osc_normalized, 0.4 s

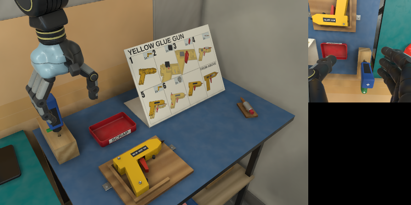R 787 38 1002, 0 0 -100, 8 100 0, 105, tips 0 -69 176, 30 59 178, 0 59 178, -30 59 178. Camera 233 230 1407, 59 -53 -60, -67 -74 -1

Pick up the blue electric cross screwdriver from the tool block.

[0.475, 0.149, 0.262, -0.012, -0.003, -0.059, -0.04, 0.000, 0.068, 0.003, 0.000, -0.047, 0.000, 0.000, -0.047, 0.000, 0.000, -0.047, 0.000]
